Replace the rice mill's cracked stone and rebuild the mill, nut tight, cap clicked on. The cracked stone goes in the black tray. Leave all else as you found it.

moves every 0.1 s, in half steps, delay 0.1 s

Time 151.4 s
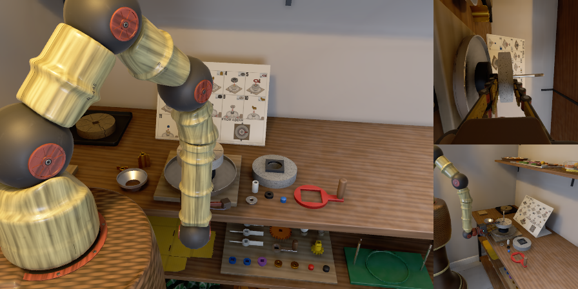C533 R491685508502497600500400497031e486583434

R499502499500500500500
R499496499494500500500
R499492499492500500500
R499492499492500500500
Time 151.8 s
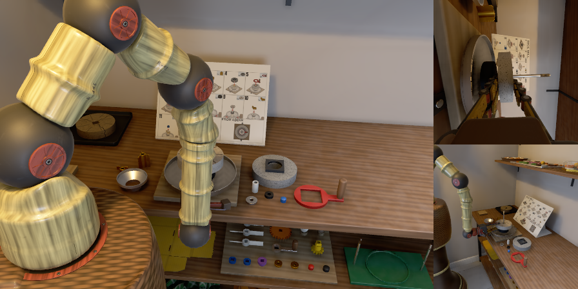C533 R491687508502506600500400506031e486579435

R499496499494500500500
R497498497499500501500
R498494496503500500500
R498494496
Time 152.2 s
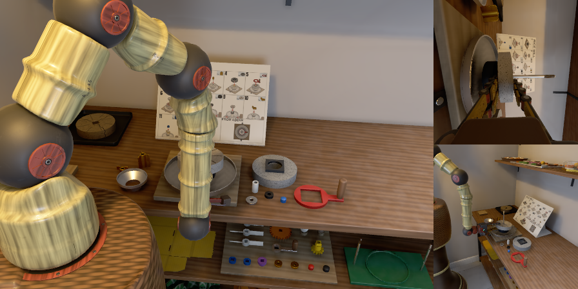C533 R491687509503511599501401511031e485575435

hold
hold
R497492497507500501500
hold
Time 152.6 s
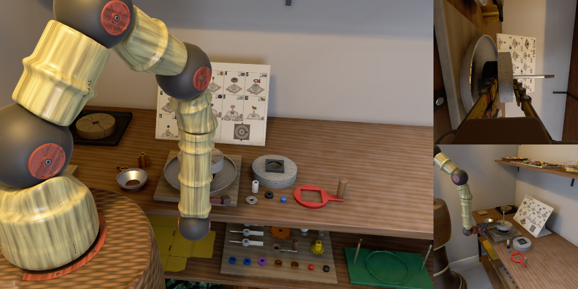C533 R491687509503511599501401511031e485576435

hold
hold
R500494497499498499514
R500494497499498499507
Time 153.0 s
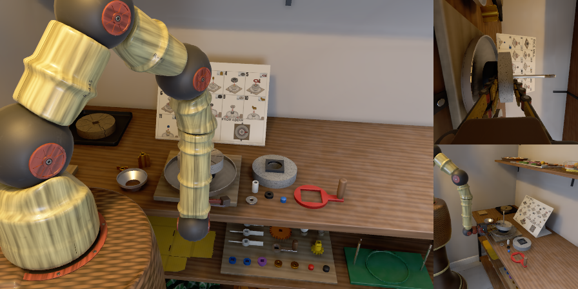C533 R491687509503512599501401512031e485575435

hold
R500494497504500498500
hold
hold
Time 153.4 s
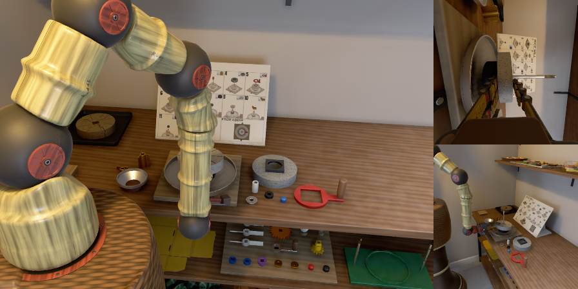C533 R491687509503512599500401512039e485575435

hold
R497496492497500500500
R497494483494500500504
R495494482489500500500
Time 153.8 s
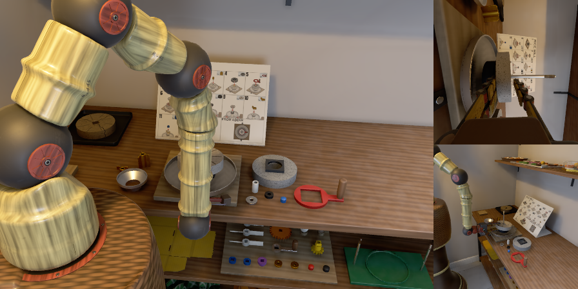C533 R491687508502513599500401513039e485575435

R495496485486500500509
R494500492480498500500
R496504499477498500511
R499504501476502499500
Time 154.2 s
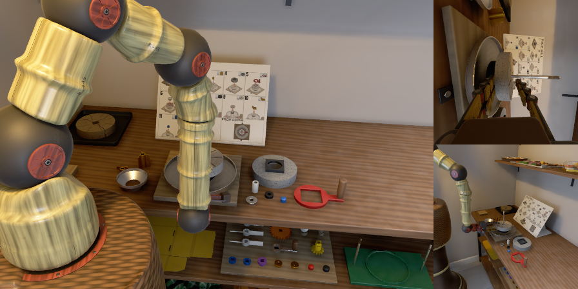C533 R491688507502524597500403524051e485568434

R500504503476504499500
R499502499479506499500
R498500493486510497500
R498494482491508497500
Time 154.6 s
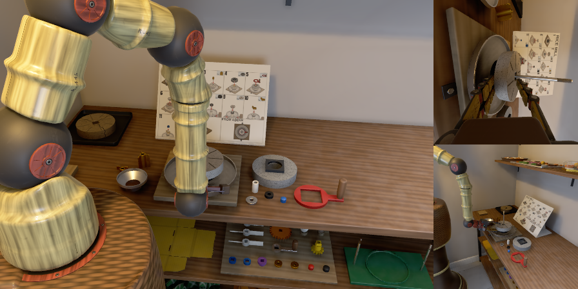C533 R491689507507540591501408540054e480558436

R498484470496504499503
R498476462499502499503
R498472459500500500503
R498470462500500500503
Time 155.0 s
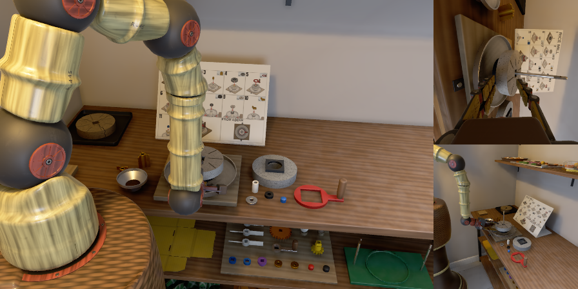C533 R491685500509542590501409542054e481553433

R498470468
R494474477499504499497
R490480487494512497500
R486484492490520496500
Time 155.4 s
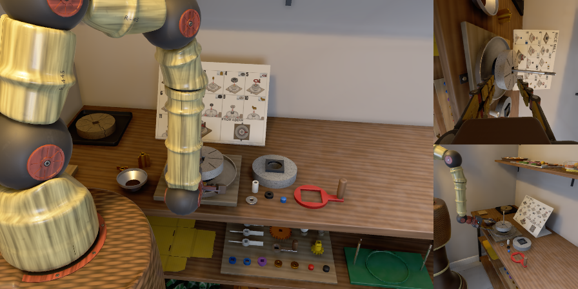C533 R490681495513544589502410544057e478546430

R483484492487526496500
R474476486484528499500
R463466481480528503500
R452460484476522510500
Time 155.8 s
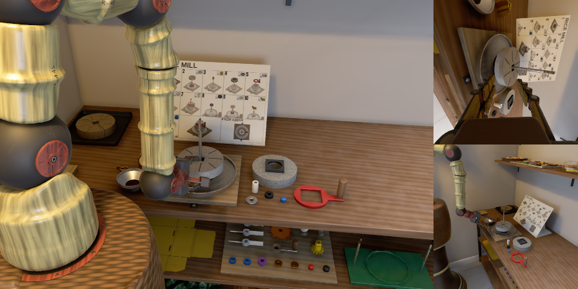C533 R485676493529553579511416553054e463535434

R443460493474514519500
R442468514474508525500
R446476534472504526500
R449484553471500527500
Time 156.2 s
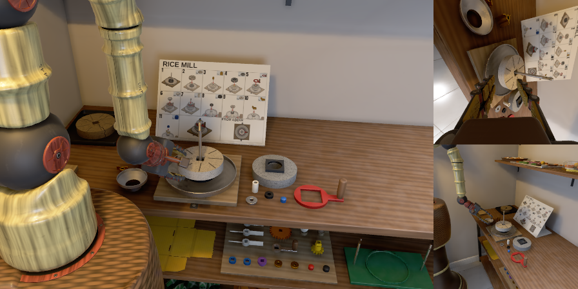C533 R473670495525571566527430566054e450518433

R449488562469500526500
R449490568469502523500
R449490570468504522500
R459492557473504516500
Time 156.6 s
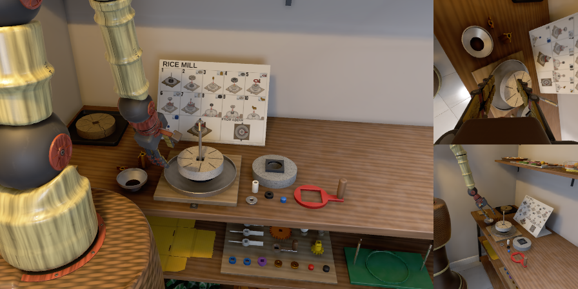C533 R462669509512587548539452578054e445512437

R473494540482502510500
R479496524487502507500
R484492523492502506500
R484494523490502504500
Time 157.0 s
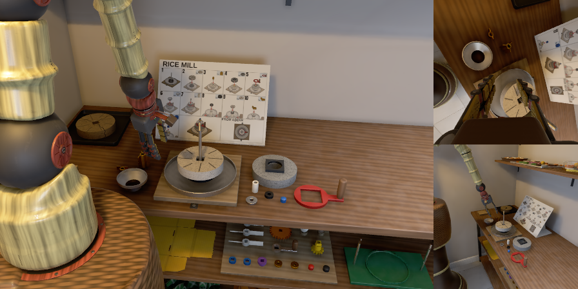C533 R458668515508592538543462582054e444512441

R482496524490502504500
R481496526489502506500
R481496526487502505500
R481496526489502503500
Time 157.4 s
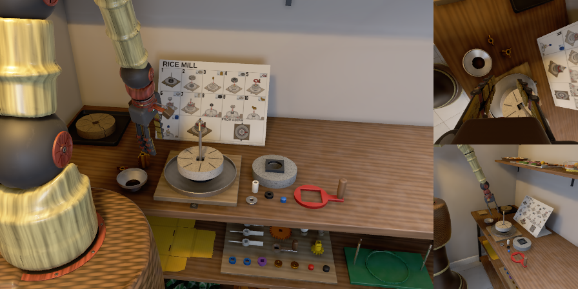C533 R454668521505595531545470584054e442512446

R481498526489504503500
R479496527487504505500
R479498530487504505500
R468508547479504505500
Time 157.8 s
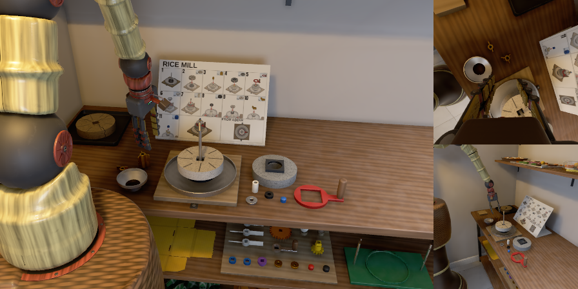C533 R450668528503598521548481585054e440515453

R456522566470506505500
R457546565472506503500
R467568546480504503500
R482564522490502502500
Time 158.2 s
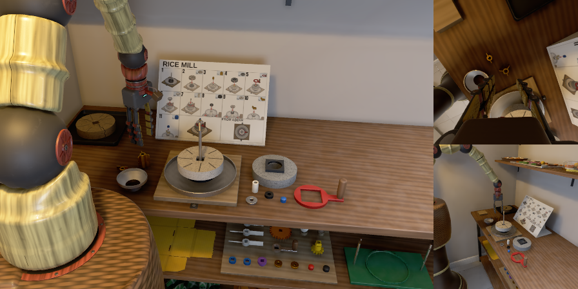C533 R441678541501600501552499585054e437531468

R496542504
R501518496
hold
hold
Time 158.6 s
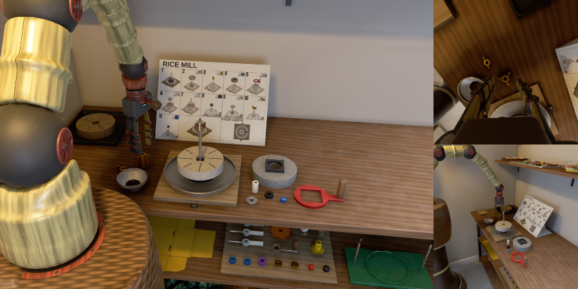C533 R441684541500600500552500585054e436536471

hold
hold
hold
hold
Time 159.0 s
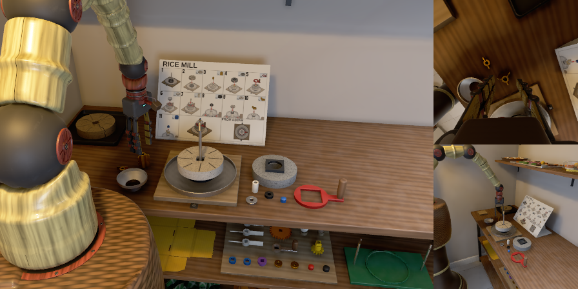C533 R441684542500600500552500585054e436537471

hold
hold
hold
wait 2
R499498499
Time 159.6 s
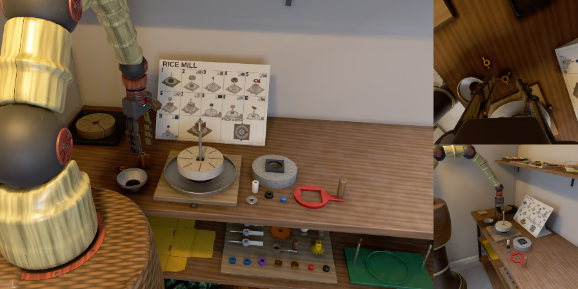C533 R441684541500600500552500585054e436537471

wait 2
R500496497
hold
R500498497500502500500
R498506496500508500500
R498516496500512500500
